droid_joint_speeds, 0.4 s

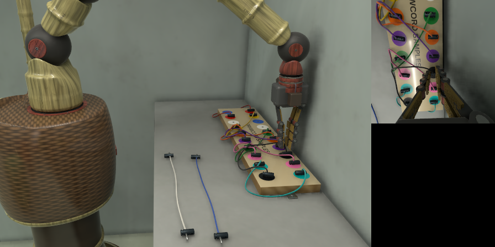R joints 31 38 26 64 1 49 76, 655 -368 68, 4 -1 -100, 96 -29 4, 14. Torso joints 206. Base. Camera 56 -1056 475, 35 86 -37, 93 -37 0

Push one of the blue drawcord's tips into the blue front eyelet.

[0.03, -0.55, 0.17, 0.52, -0.01, -0.13, -1.28, 0.70, 0.000, 0.000, 0.000, 0.000]
